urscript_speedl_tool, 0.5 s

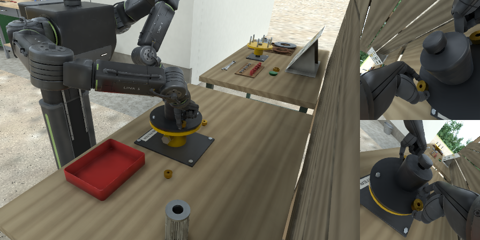R 25 438 712, 0 100 -1, 48 1 88, 12, tips 12 23 104, 21 58 106, 6 37 54, -8 34 48, -18 34 44. L -17 437 870, 0 100 0, -97 0 -23, 14, tips 14 -21 104, 13 -58 106, 5 -37 55, -8 -34 49, -18 -34 44. Base. Camera 572, 2 51 86, 100 -4 0

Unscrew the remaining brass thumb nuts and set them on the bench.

speedl(in_tool([0.003, -0.001, 0.000, 0.02, 0.01, 1.50]), a=5) # right
rq_move(197) # right
set_thumb([0.000, -0.010, 0.000]) # right
set_index([-0.005, 0.008, 0.001]) # right
set_middle([0.000, -0.002, 0.004]) # right
set_ring([0.000, 0.000, 0.002]) # right
set_little([0.000, 0.000, 0.002]) # right
speedl(in_tool([-0.001, 0.000, -0.002, 0.00, 0.01, 1.51]), a=5) # left
rq_move(193) # left
set_thumb([0.001, 0.010, 0.000]) # left
set_index([-0.001, -0.008, -0.002]) # left
set_middle([0.000, 0.000, 0.010]) # left
set_ring([0.000, 0.000, 0.006]) # left
set_little([0.002, 0.002, 0.006]) # left
set_base([0.000, 0.000, 0.000])
